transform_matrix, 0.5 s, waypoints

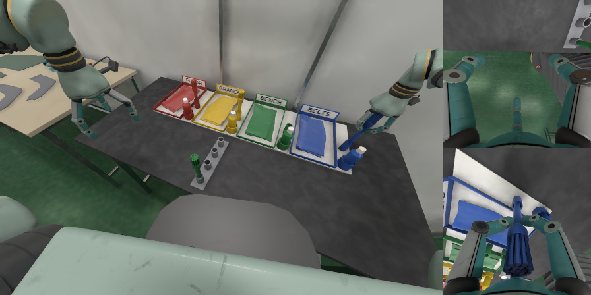R 597 -489 969, 0 0 -100, -97 25 0, 13, tips 0 -15 146, 14 8 146, -10 6 146. L 389 381 1091, 1 0 -100, 26 -96 0, 117, tips 0 67 147, 58 -33 147, -58 -33 147. Base. Head 8 52. Camera 100 11 1385, 61 9 -79, 14 -99 0
right matrix: -0.255 -0.967 -0.004 0.597 -0.967 0.255 -0.002 -0.489 0.003 0.003 -1.000 0.969; gripper: 0.013; thumb: 0.000 -0.015 0.146; index: 0.014 0.008 0.146; middle: -0.010 0.006 0.146
left matrix: 0.965 0.263 0.005 0.389 0.263 -0.965 0.002 0.381 0.006 0.000 -1.000 1.091; gripper: 0.117; thumb: 0.000 0.067 0.147; index: 0.058 -0.033 0.147; middle: -0.058 -0.033 0.147
base: 0.000 0.000 0.000
head: 0.141 0.908

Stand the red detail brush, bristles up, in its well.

right matrix: -0.255 -0.967 -0.003 0.596 -0.967 0.255 -0.002 -0.489 0.003 0.003 -1.000 0.941; gripper: 0.001; thumb: 0.001 -0.007 0.142; index: 0.002 -0.003 0.138; middle: -0.003 0.003 0.143
left matrix: 0.965 0.263 0.005 0.389 0.263 -0.965 0.001 0.381 0.005 0.001 -1.000 1.091; gripper: 0.118; index: 0.058 -0.034 0.147; middle: -0.058 -0.034 0.147
base: 0.000 0.000 0.001
